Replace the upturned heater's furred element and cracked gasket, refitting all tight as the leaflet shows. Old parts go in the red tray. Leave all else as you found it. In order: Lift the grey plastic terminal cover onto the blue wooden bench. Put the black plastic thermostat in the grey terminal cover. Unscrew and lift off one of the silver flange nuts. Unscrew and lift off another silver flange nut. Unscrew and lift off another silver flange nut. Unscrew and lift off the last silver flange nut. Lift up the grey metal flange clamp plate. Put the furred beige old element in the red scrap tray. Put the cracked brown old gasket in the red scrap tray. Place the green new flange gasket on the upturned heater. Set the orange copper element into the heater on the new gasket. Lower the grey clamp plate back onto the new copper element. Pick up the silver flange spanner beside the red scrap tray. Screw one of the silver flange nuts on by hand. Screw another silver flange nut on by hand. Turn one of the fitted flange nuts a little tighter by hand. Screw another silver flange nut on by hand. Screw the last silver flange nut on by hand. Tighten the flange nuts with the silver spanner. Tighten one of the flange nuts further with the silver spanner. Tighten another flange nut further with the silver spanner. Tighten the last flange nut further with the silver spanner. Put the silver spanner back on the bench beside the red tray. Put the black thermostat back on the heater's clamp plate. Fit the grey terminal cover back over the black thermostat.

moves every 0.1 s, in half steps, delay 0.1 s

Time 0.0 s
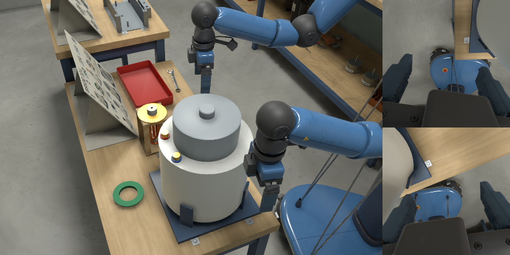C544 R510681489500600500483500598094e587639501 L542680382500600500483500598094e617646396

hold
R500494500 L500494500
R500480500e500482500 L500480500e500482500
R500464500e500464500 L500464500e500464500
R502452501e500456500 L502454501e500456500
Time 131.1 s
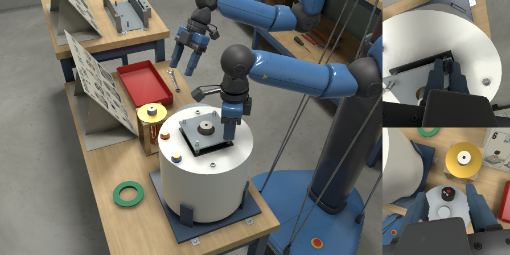C544 R492672493465585460425500567055e591639523 L527674424500600500488500401017e605630429

L500500500500510500500
L502500500500550500500
L502500500500590500500
L500498500500608500500
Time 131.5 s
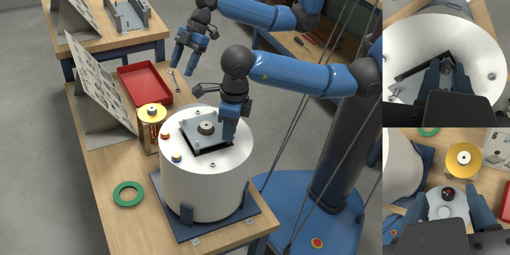C544 R492672493465585460425500567055e591639523 L527675424500600500462500408021e605630429

L500498500500612500500
L500500500500612500500
L500500500500614500500
L500500500500614500500
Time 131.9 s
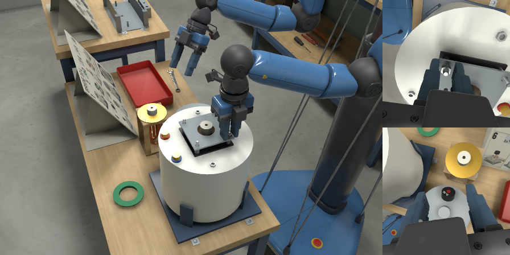C544 R492672493465585460425500567055e591639523 L527675424500600500405500469021e605630429

L500500500500612500500
L500500500500612500500
L500498500500614500500
L500498500500612500500
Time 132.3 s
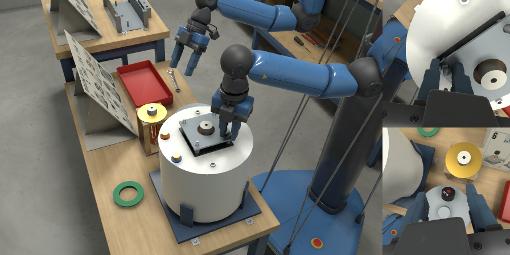C544 R492672493465585460425500567055e591639523 L527675424500600500415500553021e605630429

L500500500500612500500
L502500500500614500500
L502500500500614500500
L500500500500612500500
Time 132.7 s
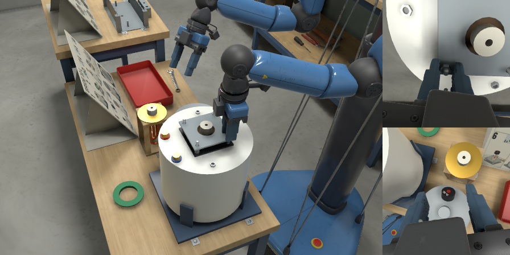C544 R492672493465585460425500567055e591639523 L527674424500600500486500599021e605630429

L500500500500612500500
L500498500500612500500
L500498500500612500500
L500500500500614500500
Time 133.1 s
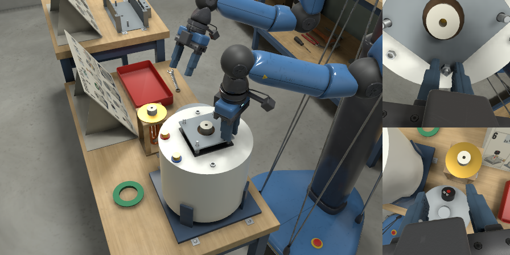C544 R492672493465585460425500567055e591639523 L527674424500600500566500575021e605630429

L500500500500614500500
L500500500500612500500
L502500500500612500500
L500498500500612500500
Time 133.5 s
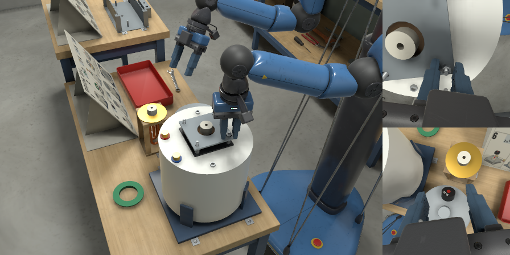C544 R492672493465585460425500567055e591639523 L527675424500600500600500497021e605629429

L500498500500604500479
L500500500500566500500
L502500500500524500500
hold
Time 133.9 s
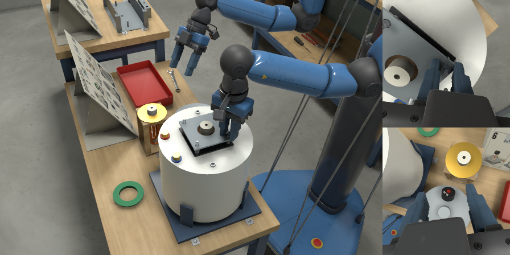C544 R492672493465585460425500567055e591639523 L527675424501600500580500440017e605629429

hold
hold
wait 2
L500500500500452500500
L500498500500404500500
